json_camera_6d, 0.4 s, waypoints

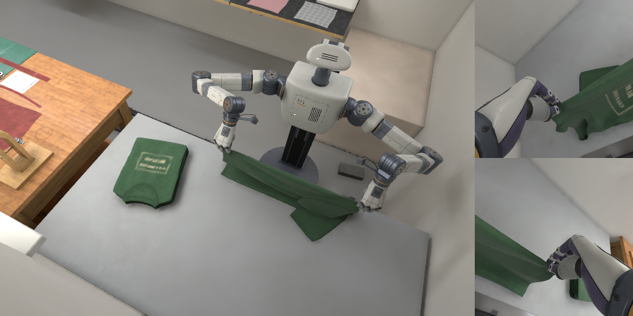R -42 -39 1335, 1 47 88, -43 80 -42, 0, tips 16 40 125, 22 53 126, 3 50 126, -12 47 121, -28 49 109. L 506 191 1203, 0 47 88, 43 -80 42, 0, tips 15 -40 125, 22 -52 126, 7 -51 125, -13 -47 121, -28 -49 110. Base. Camera 1299, 4 -54 -84
{"right": {"position": [-0.042, -0.039, 1.335], "rotation": [0.904, 0.374, -0.208, -0.428, 0.802, -0.418], "gripper": 0.000, "thumb": [0.016, 0.040, 0.125], "index": [0.022, 0.053, 0.126], "middle": [0.003, 0.050, 0.126], "ring": [-0.012, 0.047, 0.121], "little": [-0.028, 0.049, 0.109]}, "left": {"position": [0.506, 0.191, 1.203], "rotation": [-0.902, -0.381, 0.202, 0.431, -0.798, 0.421], "gripper": 0.000, "thumb": [0.015, -0.040, 0.125], "index": [0.022, -0.052, 0.126], "middle": [0.007, -0.051, 0.125], "ring": [-0.013, -0.047, 0.121], "little": [-0.028, -0.049, 0.110]}, "base": [0.000, 0.000, 0.000]}

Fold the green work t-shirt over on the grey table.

{"right": {"position": [-0.053, -0.006, 1.347], "rotation": [0.903, 0.374, -0.210, -0.428, 0.816, -0.388], "gripper": 0.000, "thumb": [0.022, 0.082, 0.100], "index": [0.018, 0.027, 0.113], "middle": [0.006, 0.036, 0.118], "ring": [-0.012, 0.047, 0.121], "little": [-0.028, 0.049, 0.109]}, "left": {"position": [0.494, 0.223, 1.210], "rotation": [-0.902, -0.380, 0.203, 0.431, -0.812, 0.394], "gripper": 0.000, "thumb": [0.021, -0.082, 0.100], "index": [0.018, -0.026, 0.113], "middle": [0.005, -0.039, 0.119], "ring": [-0.013, -0.047, 0.121], "little": [-0.028, -0.049, 0.110]}, "base": [0.000, 0.000, 0.000]}
